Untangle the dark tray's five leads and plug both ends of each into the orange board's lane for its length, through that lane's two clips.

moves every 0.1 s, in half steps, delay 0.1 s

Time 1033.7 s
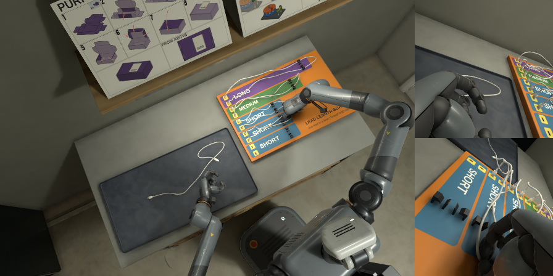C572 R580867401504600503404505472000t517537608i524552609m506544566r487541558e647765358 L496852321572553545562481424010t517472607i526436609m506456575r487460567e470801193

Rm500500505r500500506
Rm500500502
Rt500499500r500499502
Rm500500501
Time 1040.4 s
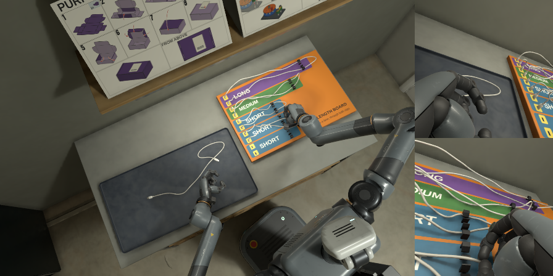C572 R575863395480598500498500600000t517538608i524551609m506544575r487540567e657765352 L496852321572553545562481424010t517472607i526436609m506456575r487460567e470801193

Rt500505499
Rt500502498i500498498
Rt500505497i499495496m500500498r500500498
R500496500t501508495i500492494m500500497r500500497
R503482503500496500500
R507468506500492498500m500500497r500500497
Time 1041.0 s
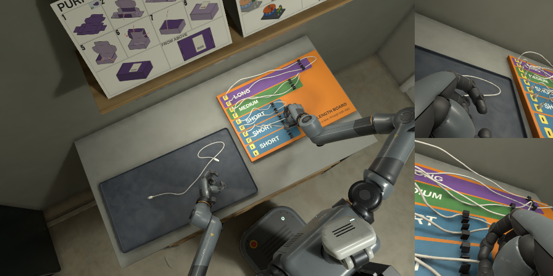C572 R575862395480598500498500600000t518538608i524550609m506544573r487540565e657765352 L496852321572553545562481424010t517472607i526436609m506456575r487460567e470801193

R508466510501490496500m500500497r500500497
R509472514501488496500m500500497r500500497
R509486523499484494500m500500497r500500497
R510498529499482494500m500500497r500500497
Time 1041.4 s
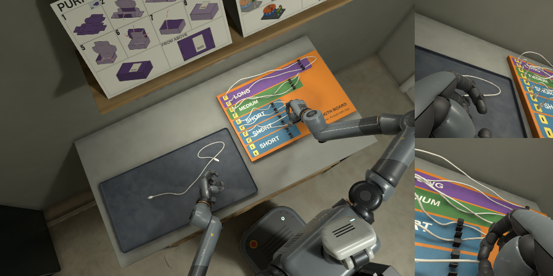C572 R577856398483599499489500599000t518538608i524550609m506544569r487540561e661762349 L496852321572553545562481424010t517472607i526436609m506456575r487460567e470800193

R510508527501484494500m500500497
R510516519501490496500m500500497r500501498
R512520511m500500497r500501498
R511522505
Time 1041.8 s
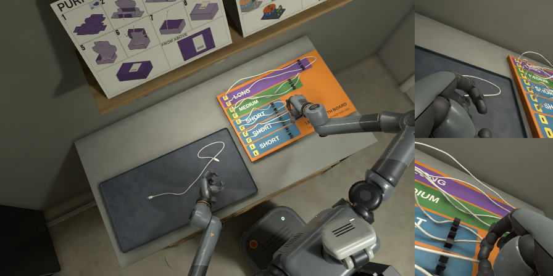C572 R579858403487599497479500598000t518538608i524550609m506544566r487541558e661762349 L496852321572553545562481424010t517472607i526436609m506456575r487460567e470801193

R506514501m500501498r500501499
hold
Rr500501499
Rr500501499
hold
R503500503
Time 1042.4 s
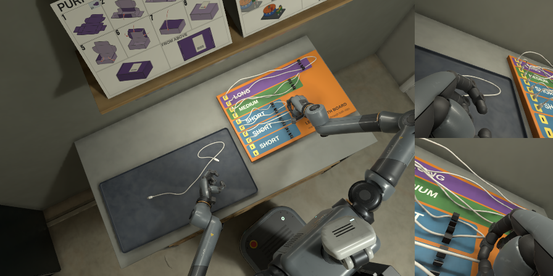C572 R580860403487599497480500598000t518538608i524550609m506545563r486542556e660763349 L496852321572553545562481424010t517472607i526436609m506456575r487460567e470801193

R507500504
hold
hold
hold
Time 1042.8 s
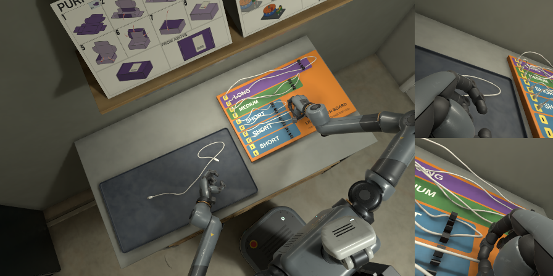C572 R581860404487599497480500598000t518538608i524550609m506545563r486543556e661763349 L496852321572553545562481424010t517472607i526436609m506456575r487460567e470801193

R503500503
R505500503
hold
hold
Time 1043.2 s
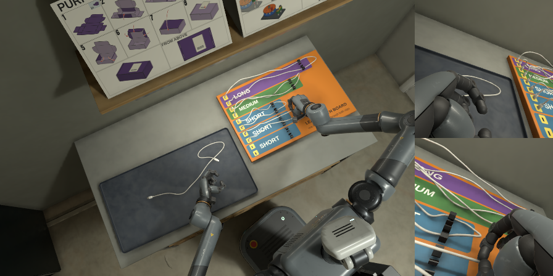C572 R581860404487599497480500598000t518538608i524550609m506545563r486543556e661763349 L496852321572553545562481424010t517472607i526436609m506456575r487460567e470801193

hold
R503500503
R505500503
hold
hold
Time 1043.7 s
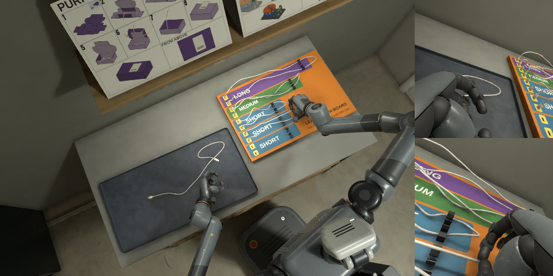C572 R582860405487599497480500598000t518538608i524550609m506545563r486543556e661763349 L496852321572553545562481424010t517472607i526436609m506456575r487460567e470801193

hold
R497502497502500490500e486496509
R489508493505500481500
R481510491506500473500
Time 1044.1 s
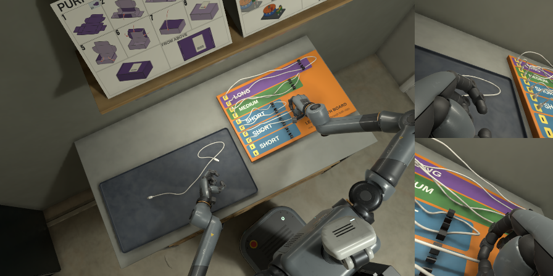C572 R582861404492600498480500598000t518538608i524550609m506545563r486543556e660762349 L496852321572553545562481424010t517472607i526436609m506456575r487460567e470801193

R482514490507500471500
R484510490506500475500
R491508494505500481500
R497504497
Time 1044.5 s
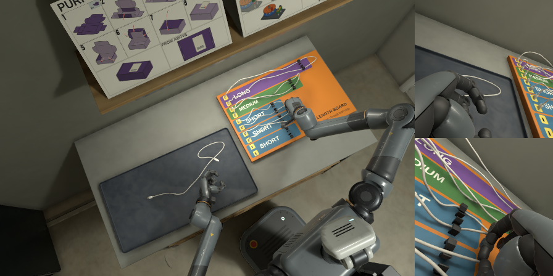C572 R579863402511599502480500598000t518538608i524550609m506545563r486543556e651764355 L496852321572553545562481424010t517472607i526436609m506456575r487460567e470801193

R499500498
hold
hold
R496508501500500492500
R491514502501500486500
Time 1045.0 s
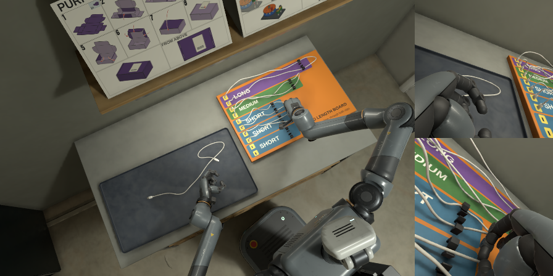C572 R579864402514599503480500598000t518538608i524550609m506545563r486543556e649764356 L496852321572553545562481424010t517472607i526436609m506456575r487460567e470801193

R490514500503500486500
R490512500503500488500
R494508501502498492500
hold
